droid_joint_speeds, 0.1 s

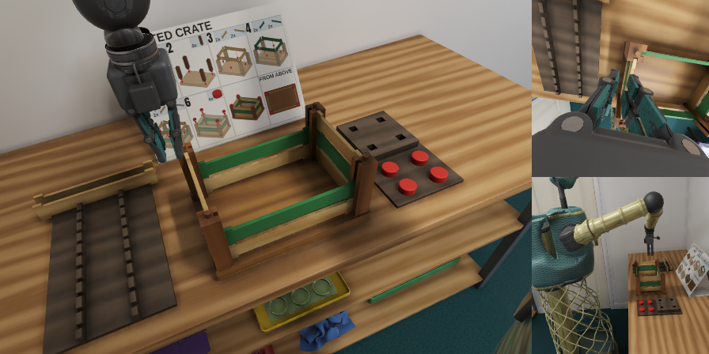R joints 112 18 58 105 105 61 -80, 674 56 1019, 1 0 -100, -39 -92 -1, 16. Torso joints 754. Base. Camera 213 162 1361, 60 -37 -71, -60 -79 -9

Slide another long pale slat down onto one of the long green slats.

[-0.07, -0.18, 0.01, -0.42, 0.18, 0.06, 0.48, 0.86, 0.001, 0.000, 0.000, 0.00]
